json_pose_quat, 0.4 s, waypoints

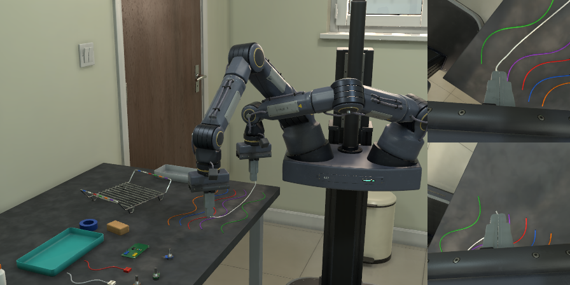R 538 -402 60, 0 0 -100, 45 -89 0, 0. L 218 -322 61, 0 0 -100, 44 -90 0, 0. Camera 1938 -66 677, -94 -21 -27, -22 98 -1
{"right": {"position": [0.538, -0.402, 0.060], "rotation": [0.001, -0.973, -0.232, 0.000], "gripper": 0.000}, "left": {"position": [0.218, -0.322, 0.061], "rotation": [0.000, -0.974, -0.228, 0.000], "gripper": 0.000}}

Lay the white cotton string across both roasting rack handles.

{"right": {"position": [0.567, -0.429, 0.156], "rotation": [-0.023, -0.975, -0.204, -0.086]}, "left": {"position": [0.235, -0.343, 0.119], "rotation": [-0.043, -0.978, -0.199, 0.049]}}
